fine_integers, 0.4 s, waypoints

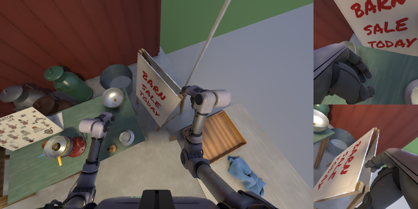R 480 -189 395, 0 0 -100, 87 50 0, 96, tips 15 -12 123, 26 105 124, 5 106 125, -16 106 122, -40 102 103. L 376 335 211, -17 4 -98, -96 20 18, 14, tips 15 -32 124, 22 -62 125, 5 -61 125, -11 -40 66, -27 -38 59. Base. Head 0 69. Camera 216 0 987, 36 0 -93, 0 -100 0
48020,-18922,39454,-15698,-27207,23,9600,1502,-1209,12305,2593,10549,12441,500,10638,12530,-1611,10624,12172,-3973,10205,10317,37631,33500,21130,19024,-23497,-2097,1441,1491,-3206,12395,2177,-6173,12482,500,-6122,12481,-1130,-4006,6611,-2710,-3783,5902,0,0,0,5,12000

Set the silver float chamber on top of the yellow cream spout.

48010,-18921,39447,-15698,-27207,17,9600,1499,-1201,12307,2591,10539,12445,500,10631,12533,-1610,10615,12175,-3972,10200,10320,32338,26770,9049,20426,-22408,-1741,1450,1504,-3209,12391,2220,-6226,12494,500,-6116,12484,-1156,-4070,6542,-2733,-3798,5879,9,13,1,-22,11997
